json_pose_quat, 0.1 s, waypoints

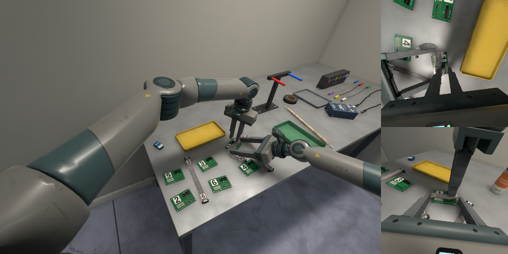R 713 -43 867, 34 80 -50, 92 -39 0, 90. L 744 -22 888, 0 0 -100, 39 92 0, 22. Camera 138 22 1460, 72 21 -66, 28 -96 0
{"right": {"position": [0.713, -0.043, 0.867], "rotation": [0.277, -0.723, -0.475, -0.418], "gripper": 0.090}, "left": {"position": [0.744, -0.022, 0.888], "rotation": [0.002, 0.201, 0.980, -0.001], "gripper": 0.022}}

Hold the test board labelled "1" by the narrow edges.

{"right": {"position": [0.714, -0.043, 0.868], "rotation": [0.278, -0.723, -0.475, -0.417]}, "left": {"position": [0.744, -0.015, 0.930], "rotation": [-0.001, 0.198, 0.980, 0.001], "gripper": 0.038}}
